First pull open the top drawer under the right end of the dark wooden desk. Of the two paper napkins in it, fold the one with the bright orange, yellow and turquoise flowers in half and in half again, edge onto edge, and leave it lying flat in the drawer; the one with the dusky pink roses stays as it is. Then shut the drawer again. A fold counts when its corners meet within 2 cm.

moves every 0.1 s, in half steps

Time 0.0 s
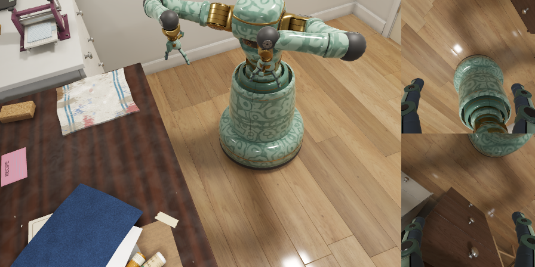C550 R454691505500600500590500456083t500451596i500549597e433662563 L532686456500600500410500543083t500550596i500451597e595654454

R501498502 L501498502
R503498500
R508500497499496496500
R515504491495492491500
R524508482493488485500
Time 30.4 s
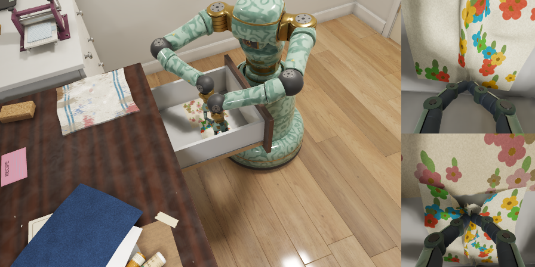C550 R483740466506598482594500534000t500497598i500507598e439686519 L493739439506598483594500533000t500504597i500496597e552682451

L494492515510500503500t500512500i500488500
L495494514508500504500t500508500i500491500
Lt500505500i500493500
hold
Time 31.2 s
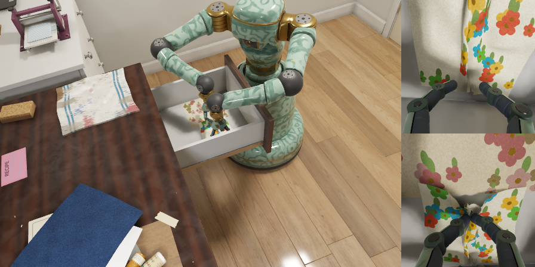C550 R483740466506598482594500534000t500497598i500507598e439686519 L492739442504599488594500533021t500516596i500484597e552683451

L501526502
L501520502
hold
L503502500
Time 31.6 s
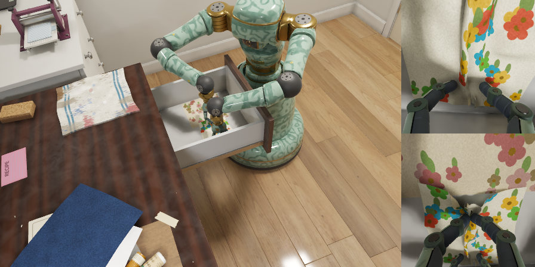C550 R483740466506598482594500534000t500497598i500507598e439686519 L492743442504599488594500533021t500516596i500484596e551685452

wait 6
Lt500498501i500502501
Lt500496500i500504500
Lt500495500i500505500
Lt500495500i500505500
Lt500495500i500505500
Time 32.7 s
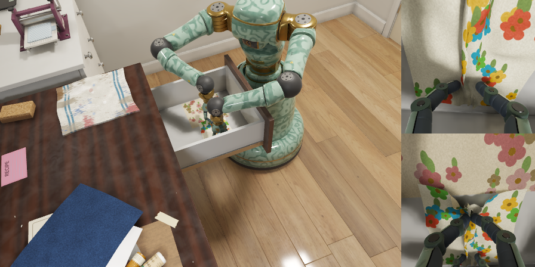C550 R483740466506598482594500534000t500497598i500507598e439686519 L492743441504599488594500533013t500512596i500488597e552685452

Lt500495500i500505500
Lt500495500i500505500
Lt500495500i500505500
Lt500495500i500505500
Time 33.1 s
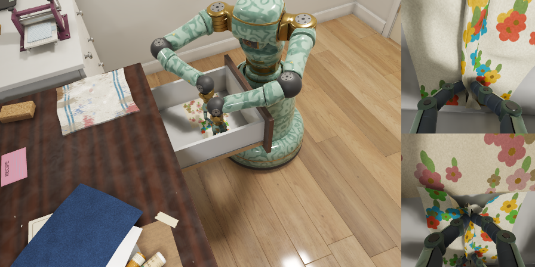C550 R484740466506598482594500534000t500497598i500507598e439686519 L492743441504599488594500533002t500507596i500494597e552685452

Lt500495500i500505500
Lt500495500i500505500
Lt500494500i500506500
Lt500497498i500504498
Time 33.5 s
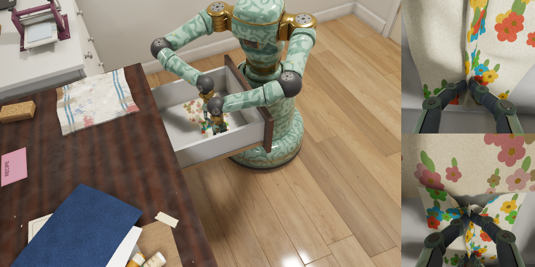C550 R484740466506598482594500534000t500497598i500507598e439686519 L492743442504599488594500533000t500505598i500495598e552685452

Lt500491495i500512494
Lt500488494i500515492
Lt500488495
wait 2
R494480499 L496484501t500487494i500517491
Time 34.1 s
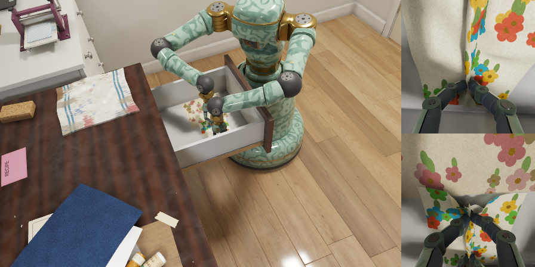C550 R483739466506598482594500534000t500497598i500507598e439686519 L492743441504599488594500533000t500505598i500495598e552685452

R488464497 L489464499t500485492i500520489
R485454497 L486450498i500521488
R483452498 L486446498t500486493i500519490
R482452499 L483444498t500490495i500514493
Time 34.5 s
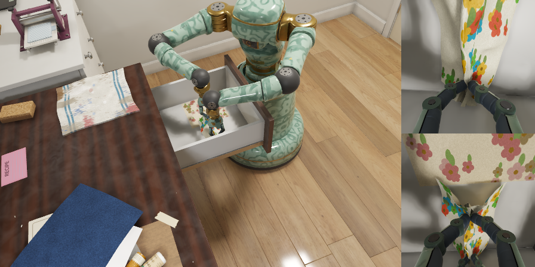C550 R480731465506598482594500534000t500497598i500507598e438682521 L489734441504599488594500533000t500505598i500495598e549681452

R480454498500500503500 L483444498t500491496i500513495
R472464494496500508500 L478450497498500504500
R461476492494500515500 L468460495497500510500
R455488492493500521500 L458476492494500518500
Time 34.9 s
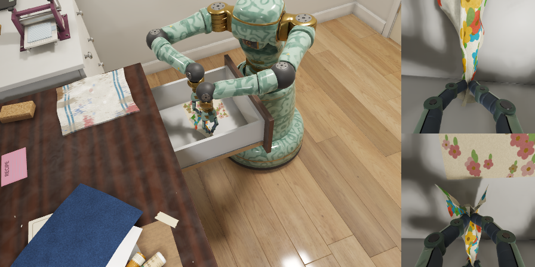C550 R472723463499598479594508533000t500497598i500507598e436678523 L482723439499599487594505533000t500505598i500495598e546676454

R453498491493500523500 L450492491491500525500i500512494
R450500491492502526500 L446500489491500527500
R450500491491502525500 L446502489491500527500
R455502492491500525500e498492504 L451502490491500527500
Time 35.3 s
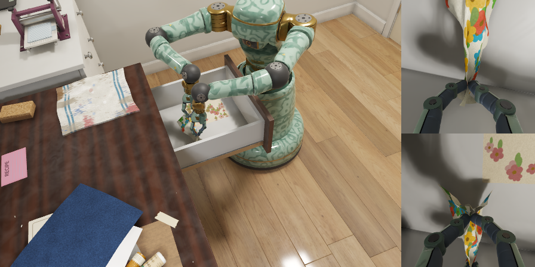C550 R461724461481595473591527532000t500497598i500507598e436677525 L470723437480596480591526532000t500505598i500495598e541677456

R461502492493500521500 L458502492491502525500
R478500494495500514500 L475500497
R494498499 L493498501498500504500
hold
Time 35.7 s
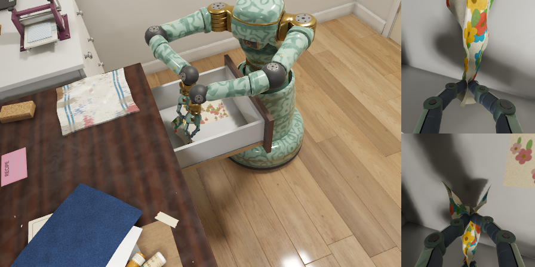C550 R457724460474592471588535531000t500497598i500507598e435676526 L465724436472593477589534531000t500505598i500495598e539679457

hold
hold
hold
hold
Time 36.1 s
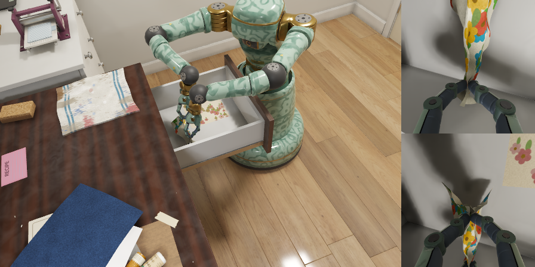C550 R457724460474592471588535531000t500497598i500507598e435676526 L465724436472593477589534531000t500505598i500495598e539679457

hold
hold
hold
R503500500 L503500500500500503500
R504504502496500511500 L503504500496500511500
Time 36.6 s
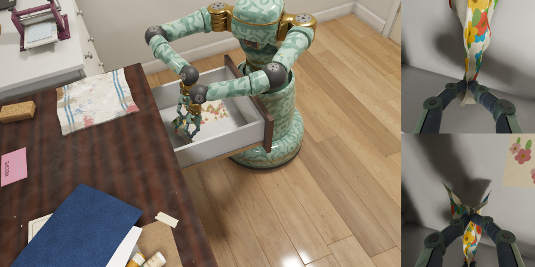C550 R457724460474592471588535531000t500497598i500507598e435676526 L465724436472593477589535531000t500505598i500495598e540679457

R504510502492500522500 L504510502492500522500
R504514502491500527500 L505514504489500529500
R507518502491500530500 L507518502491500530500
R514520505489500529500 L514520505491500527500
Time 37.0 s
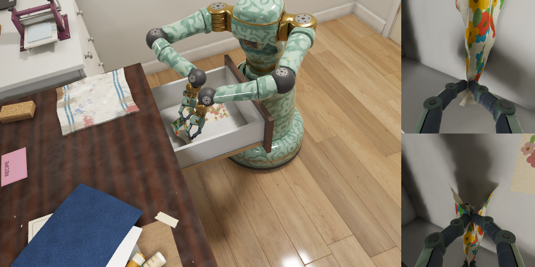C550 R457727460458584465580553528000t500497598i500507598e437678523 L465727436455585471581552528000t500505598i500495598e547682453

R523520507492500522500 L523520510493500523500
R531518511 L533518513
R537518515501500502500 L538518513500500500500
R539516515502500493500 L539516515503500490500
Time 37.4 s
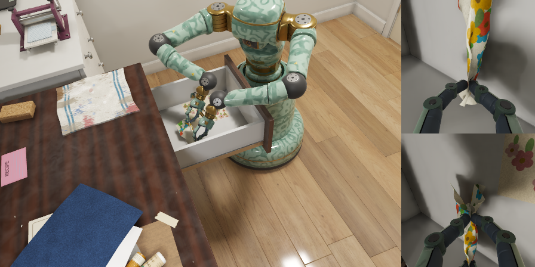C550 R463731462450578462575561526000t500497598i500507598e439681519 L471731438447579469575560526000t500505598i500495598e556686451

R539514515505500486500 L539514515505500486500
R538514513506500482500 L538514513505500484500
R538516513506500482500 L538516513506500482500
R535518513506500482500 L535516513506500482500
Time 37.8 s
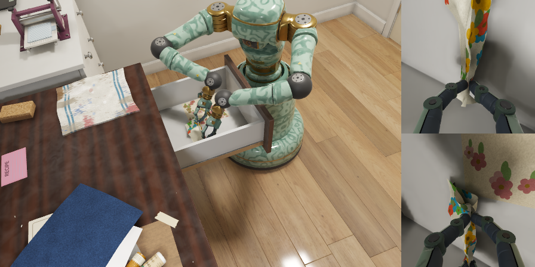C550 R471735465459585466581551529000t500497598i500507598e440684517 L479735441457586472582550529000t500505598i500495598e560685450

R534518511505500484500 L535516513506500482500
R533518513505500484500 L534518511505500484500
R531516511506500485500i500487494 L531518511506500485500
R519508508503500490500 L519510508
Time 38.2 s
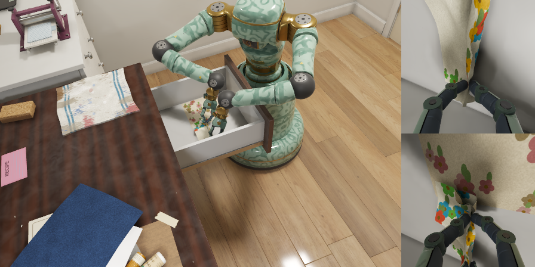C550 R478739467470590469587539530000t500497598i500507598e441687516 L486739443468591476587539530000t500505598i500495598e562685449

R508502504 L508502504500500497500
R501498502500500500500
hold
hold
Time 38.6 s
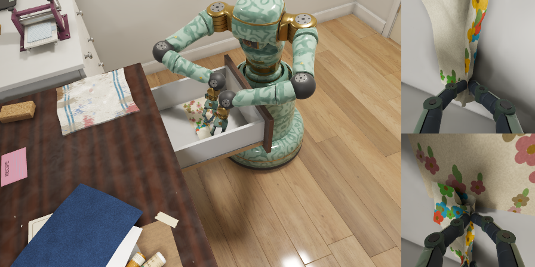C550 R479740468471591470587538531000t500497598i500507598e441687516 L487740443469592476587538531000t500505598i500495598e562685449

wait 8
Rt500506496i500490495 Lt500494497i500509496
Rt500497498i500499497 Lt500502498i500500497
Rt500488498i500507498 Lt500510499i500491499
Rt500487499i500509499 Lt500511499i500488499
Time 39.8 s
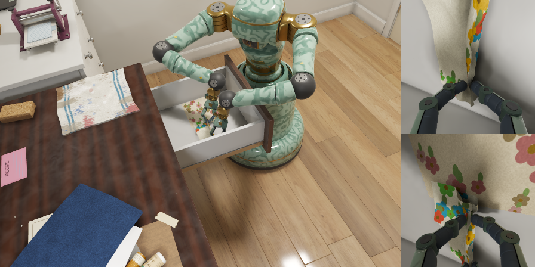C550 R479740468471591470587538531003t500493596i500507596e441687516 L487740443469592476587538531003t500508597i500494597e562685449

Ri500509500 Lt500509500
Li500494500
hold
hold
hold
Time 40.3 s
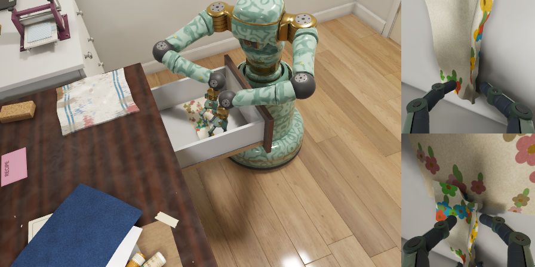C550 R479740468471591470587538531022t500483596i500516596e441687516 L487740443469592476587538531023t500517597i500484597e562685449

R515492506500500497500 L517490502500500497500
R529482511501500494500 L532482503501500494500
R526464510502500493500 L530464499502500493500
R512448506502502493500 L518448494504500492500
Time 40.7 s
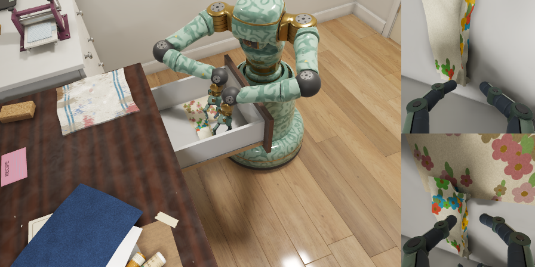C550 R483735469475592471589534531022t500483596i500516596e442686515 L492734443473593477589534531023t500517597i500484597e565682448

R500440500503508490500 L504430489504498492500
R493442498503514488500e492468509 L497416487503494490500
R494454499501522484500e493472508 L497404490505488486500
R499466498501528484500e497488502 L503398490505484484500
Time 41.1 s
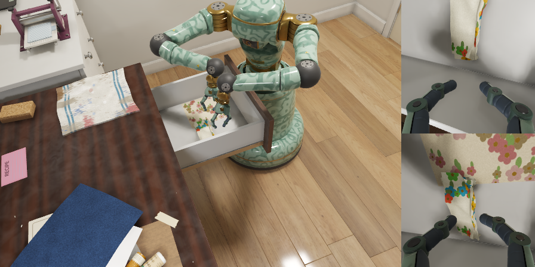C550 R482725469480594474594526522022t500483596i500516596e440679517 L492719441480596479589527536023t500517597i500484597e563673448

R501476494501536484500e502498496 L515398491506480482500
R503480490499544483500t500498500i500501500 L532400493507476487500
R505488486497552487500 L558418490508472491500e528452503
R505494481498558491500t500498500i500502500 L581440487508468494500
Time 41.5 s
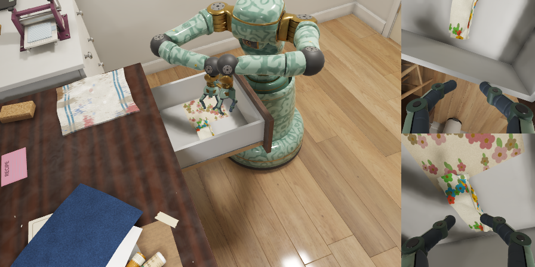C550 R483721466483597480598514486024t500482596i500517596e441679515 L501697438495598482582514555023t500517597i500484597e565661450

R506498478498560491500 L597460488508466497500
R506500478498560491500t500498500i500503500 L603472489507466499500
R506498478498560491500 L605476489507466502500
R504498479498560491500t500498500i500502500 L604478490507466502500
